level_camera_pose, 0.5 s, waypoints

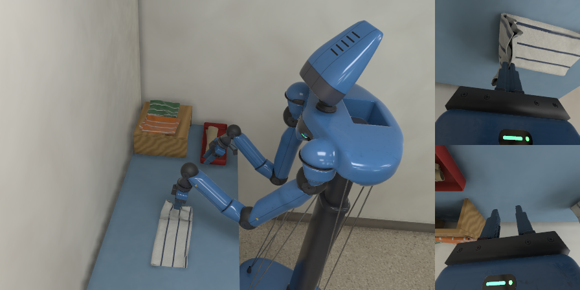R 51 1269 1607, -55 84 2, 12 10 -99, 35. L -74 1281 1265, -21 98 4, -3 3 -100, 3. Base. Camera 2245, 5 59 81, 100 -9 0
R513817652445584502512510401035 L482820566479598504497503400003 B500500500

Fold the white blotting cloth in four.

L481819553478596516497515401000
